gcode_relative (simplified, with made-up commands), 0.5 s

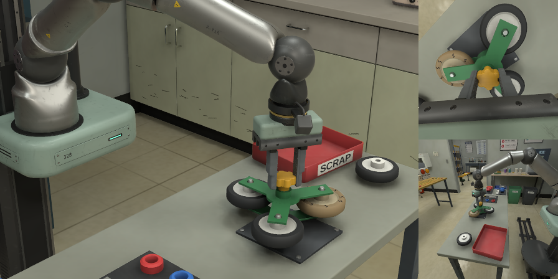R 676 61 105, 0 0 -100, -55 -84 0, 36. Camera 1283 -805 662, -61 67 -42, 74 67 0

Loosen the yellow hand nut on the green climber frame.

G91 G1 X0.1 Y0.5 Z0.2 A0.0 B0.0 C34.8 S0.3
